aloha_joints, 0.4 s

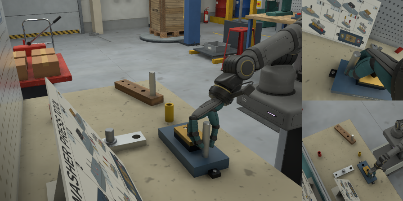R joints -72 58 -63 81 63 30 22, 587 315 66, 12 41 -91, 96 -29 0, 12, tips 14 25 104, 20 50 106, 6 50 106. Torso joints 534. Base. Camera 928 846 442, -33 -86 -38, -93 37 -3
[-1.254, 1.004, -1.103, 1.419, 1.107, 0.524, 0.384, 0.15, 0.014, 0.025, 0.104, 0.020, 0.050, 0.106, 0.006, 0.050, 0.106, 0.534, 0.000, 0.000, 0.000]

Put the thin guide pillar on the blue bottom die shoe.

[-1.277, 0.945, -1.144, 1.453, 1.078, 0.560, 0.369, 0.29, 0.014, 0.019, 0.104, 0.020, 0.058, 0.105, 0.006, 0.059, 0.106, 0.534, 0.000, 0.000, 0.000]
